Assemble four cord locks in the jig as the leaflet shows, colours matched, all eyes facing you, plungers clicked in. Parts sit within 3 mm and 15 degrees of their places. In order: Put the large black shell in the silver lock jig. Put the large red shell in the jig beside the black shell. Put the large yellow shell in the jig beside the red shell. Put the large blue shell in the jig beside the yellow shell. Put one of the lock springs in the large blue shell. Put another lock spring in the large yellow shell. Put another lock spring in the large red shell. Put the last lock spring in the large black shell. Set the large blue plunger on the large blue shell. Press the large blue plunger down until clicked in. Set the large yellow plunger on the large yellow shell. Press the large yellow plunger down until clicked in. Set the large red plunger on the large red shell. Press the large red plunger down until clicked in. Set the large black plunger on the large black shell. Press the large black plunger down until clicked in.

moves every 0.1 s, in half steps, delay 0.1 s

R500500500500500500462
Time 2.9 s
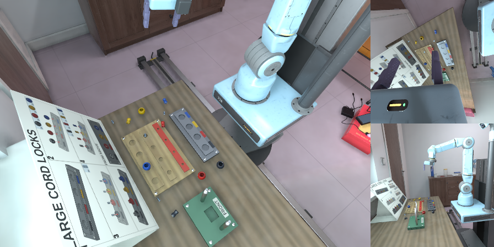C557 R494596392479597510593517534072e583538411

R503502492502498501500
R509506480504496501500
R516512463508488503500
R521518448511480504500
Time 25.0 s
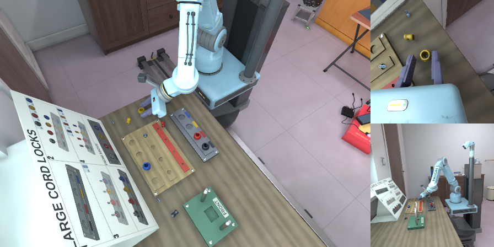C557 R466668370423563489486501599034e512574431

R498504495500500500485
hold
hold
hold
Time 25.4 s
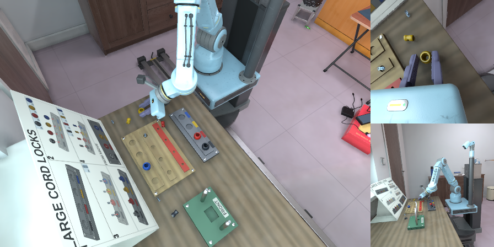C557 R465669370423563489486501599024e510576431

hold
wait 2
R500500500500500500490
hold
hold
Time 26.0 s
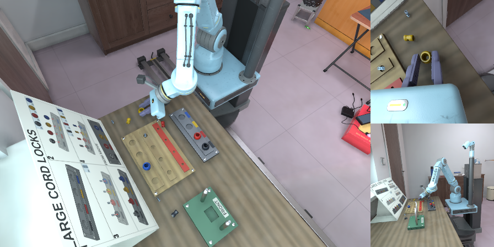C557 R465669370423563489486501599024e510575431

R500498500
R500486500
R503474499500498500500
R515466495500492500500
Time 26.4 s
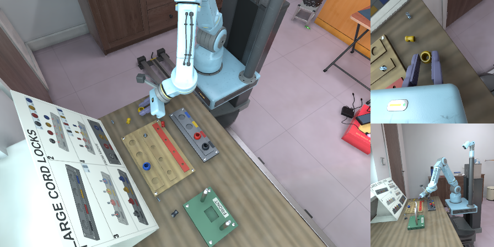C557 R465667370423563489486501599024e510575431

R528464489500484500500
R544464480500472500500
R557468472500464500500
R571472468500458500500
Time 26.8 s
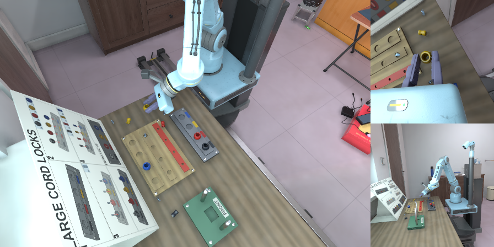C557 R472659366426563477471501596024e515571437

R576480466500454500500
R578486467501452498500
R578492467499452497500
R578498467498452499500
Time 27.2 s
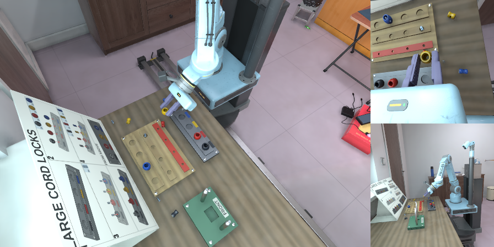C557 R489655359439563453440501580024e521568443

R576506468500454500500
R568514472500460500500
R552520479501470498500
R533524486501480498500
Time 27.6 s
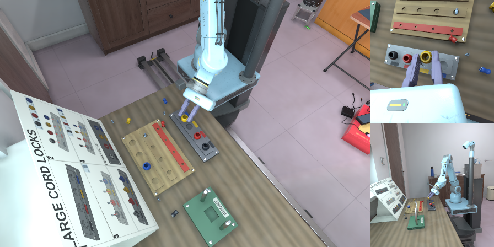C557 R504656352456563436418501558024e523567444

R518524492498488499500
R508516496
hold
hold
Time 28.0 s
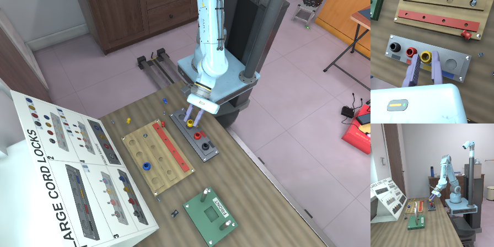C557 R508661350461563433414502551024e521569441

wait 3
R497510501502500501500
R495522502
R496524501
R500520500
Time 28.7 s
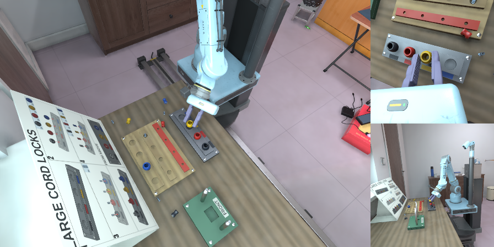C557 R507663351461564433414501551024e520569439

R500510500
R500504500500500500510
R500500500500500500507
hold
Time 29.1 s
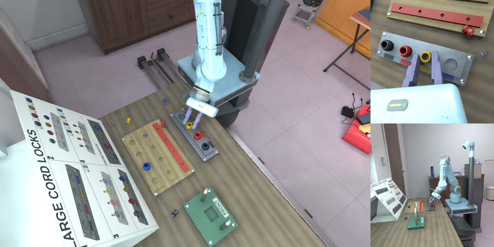C557 R507665351461564433414501551024e518571437

hold
R500500500
R497500501
R497496503
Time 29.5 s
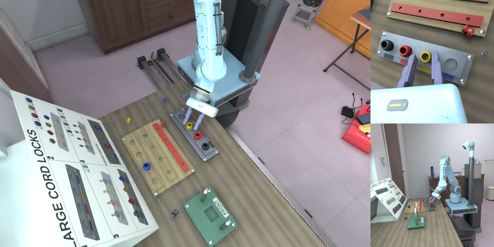C557 R507665351461564433414501551031e518570437

R497484501
R497472497
R484462486497500501500
R470458472497502503503
